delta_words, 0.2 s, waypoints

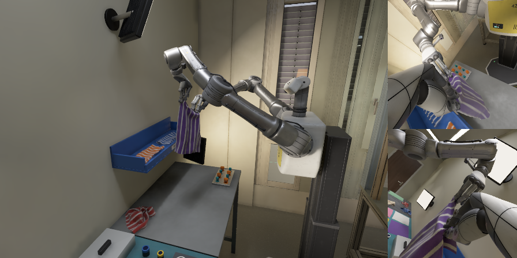R 11 254 1263, -50 71 -49, -45 -70 -55, 0, tips 17 43 135, 27 54 136, 6 56 137, -11 52 132. L -61 174 1169, -18 97 -19, -65 -26 -72, 0, tips 17 -42 135, 24 -54 136, 7 -53 137, -11 -51 132. Base. Camera 831, 0 28 96, 100 1 0

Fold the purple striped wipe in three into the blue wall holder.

R left 3 down 5 near 6 tipnear 2 cw 2 tipleft 2 open 1t503525490i494486494m500490495r500500500 L left 2 up 4 near 1 tipnear 3 cw 9 tipleft 3t503475490i498513495m499508496 B500500500
